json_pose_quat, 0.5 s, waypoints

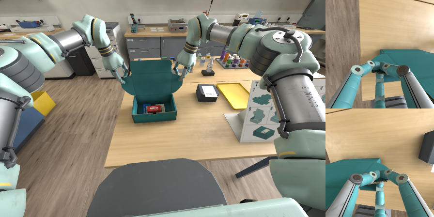R 649 -159 190, 10 18 -98, -57 -79 -21, 0, tips 0 -6 145, 6 3 145, -8 5 145. L 650 155 190, 10 -18 -98, 53 -82 20, 0, tips 0 6 146, 5 -3 145, -8 -5 146. Base. Head -6 46. Camera 108 -8 512, 69 -7 -72, -10 -100 0
{"right": {"position": [0.649, -0.159, 0.190], "rotation": [0.101, -0.947, 0.305, -0.023], "gripper": 0.000, "thumb": [0.000, -0.006, 0.145], "index": [0.006, 0.003, 0.145], "middle": [-0.008, 0.005, 0.145]}, "left": {"position": [0.650, 0.155, 0.190], "rotation": [0.100, 0.954, 0.282, 0.023], "gripper": 0.000, "thumb": [0.000, 0.006, 0.146], "index": [0.005, -0.003, 0.145], "middle": [-0.008, -0.005, 0.146]}, "base": [0.000, 0.000, 0.000], "head": [-0.100, 0.799]}

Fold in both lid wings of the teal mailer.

{"right": {"position": [0.644, -0.161, 0.191], "rotation": [0.102, -0.861, 0.497, -0.003], "gripper": 0.027, "thumb": [0.000, 0.016, 0.130], "index": [-0.022, -0.012, 0.121], "middle": [0.020, -0.011, 0.122]}, "left": {"position": [0.644, 0.156, 0.190], "rotation": [0.102, 0.869, 0.484, 0.004], "gripper": 0.028, "thumb": [0.000, -0.016, 0.130], "index": [-0.022, 0.012, 0.121], "middle": [0.021, 0.012, 0.121]}}
